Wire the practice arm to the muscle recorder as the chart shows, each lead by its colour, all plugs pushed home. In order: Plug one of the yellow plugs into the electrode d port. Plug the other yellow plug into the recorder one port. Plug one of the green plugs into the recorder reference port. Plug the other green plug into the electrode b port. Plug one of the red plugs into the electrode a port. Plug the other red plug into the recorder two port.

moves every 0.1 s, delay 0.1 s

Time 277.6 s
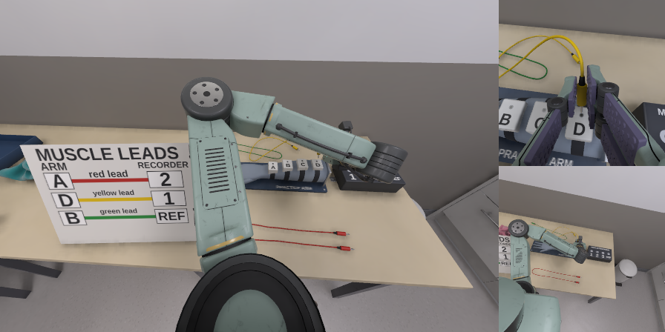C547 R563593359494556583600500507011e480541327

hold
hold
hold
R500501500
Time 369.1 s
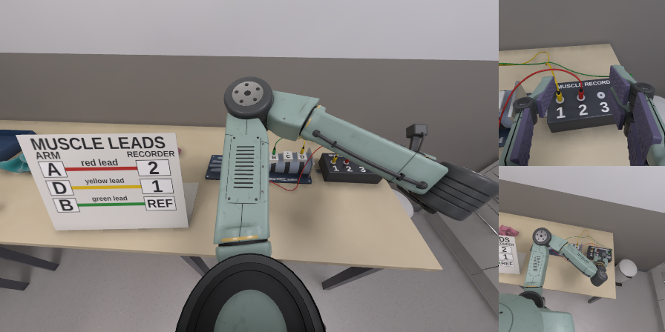C547 R591578340520542589598498479060e500542330

done
